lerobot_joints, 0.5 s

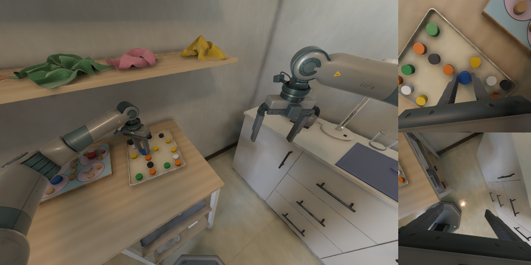R joints 106 53 -88 117 -75 98 -114, 515 -271 240, 0 0 -100, 0 -100 0, 128. L joints 63 44 -60 94 -109 100 28, 638 317 22, 0 0 -100, 26 97 0, 40. Torso joints 631. Base. Camera 140 1 585, 76 1 -65, 1 -100 0
{"right_j1.pos": 105.8, "right_j2.pos": 52.7, "right_j3.pos": -88.3, "right_j4.pos": 117.0, "right_j5.pos": -75.0, "right_j6.pos": 98.2, "right_j7.pos": -114.5, "right_grip.pos": 100, "left_j1.pos": 62.7, "left_j2.pos": 44.4, "left_j3.pos": -60.1, "left_j4.pos": 93.6, "left_j5.pos": -108.8, "left_j6.pos": 100.4, "left_j7.pos": 27.6, "left_grip.pos": 31, "t1.pos": 630.7, "forward.pos": 0.0, "left.pos": 0.0, "turn_left.pos": 0.0}

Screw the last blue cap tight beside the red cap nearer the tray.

{"right_j1.pos": 105.7, "right_j2.pos": 52.7, "right_j3.pos": -88.3, "right_j4.pos": 117.1, "right_j5.pos": -75.0, "right_j6.pos": 98.1, "right_j7.pos": -114.4, "right_grip.pos": 100, "left_j1.pos": 65.9, "left_j2.pos": 47.1, "left_j3.pos": -60.2, "left_j4.pos": 95.9, "left_j5.pos": -105.4, "left_j6.pos": 102.5, "left_j7.pos": 40.7, "left_grip.pos": 25, "t1.pos": 631.0, "forward.pos": 0.0, "left.pos": -0.1, "turn_left.pos": 0.0}
